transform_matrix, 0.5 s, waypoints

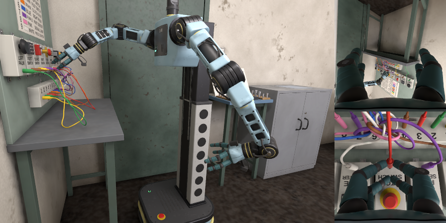R 631 -216 1086, 79 -1 -61, 2 100 1, 8, tips 19 -12 129, 19 12 130, -19 6 127, -19 -6 127. L 3 365 724, 64 -67 -39, 68 72 -12, 112, tips 19 66 131, 19 -66 131, -19 -66 131, -19 66 131. Base. Camera 467 991 1101, -36 -90 -24, -93 37 2
right matrix: -0.612 0.015 0.790 0.631 0.014 1.000 -0.008 -0.216 -0.790 0.006 -0.613 1.086; gripper: 0.008; thumb: 0.019 -0.012 0.129; index: 0.019 0.012 0.130; middle: -0.019 0.006 0.127; ring: -0.019 -0.006 0.127
left matrix: -0.364 0.679 0.637 0.003 0.185 0.723 -0.665 0.365 -0.913 -0.124 -0.389 0.724; gripper: 0.112; thumb: 0.019 0.066 0.131; index: 0.019 -0.066 0.131; middle: -0.019 -0.066 0.131; ring: -0.019 0.066 0.131
base: 0.000 0.000 0.000

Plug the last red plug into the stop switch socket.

right matrix: -0.610 0.016 0.793 0.636 0.014 1.000 -0.009 -0.216 -0.793 0.005 -0.610 1.087; gripper: 0.000; thumb: 0.019 -0.003 0.126; index: 0.022 -0.004 0.122; middle: -0.019 -0.003 0.123; ring: -0.019 0.002 0.124
left matrix: -0.364 0.679 0.637 0.003 0.186 0.723 -0.665 0.365 -0.913 -0.123 -0.389 0.724
